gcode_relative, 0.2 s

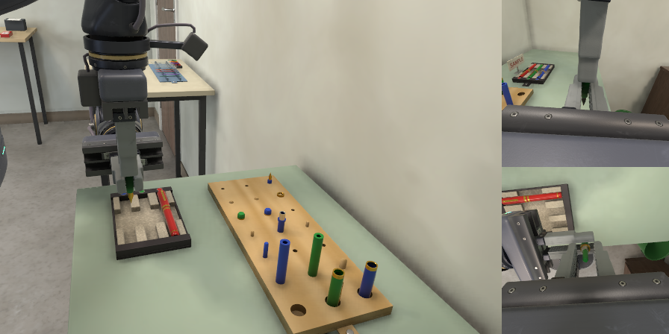R 370 -195 165, 0 0 -100, -1 -100 0, 26. L 370 -197 135, 0 -100 0, -100 0 -1, 10. Base. Camera 347 -657 374, 35 83 -43, 93 -36 6

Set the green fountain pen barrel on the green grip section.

T1 G91 G1 X0.0 Y0.3 Z8.3
T2 G91 G1 X0.0 Y0.0 Z0.0 A0.0 B0.0 C0.0 S0.0
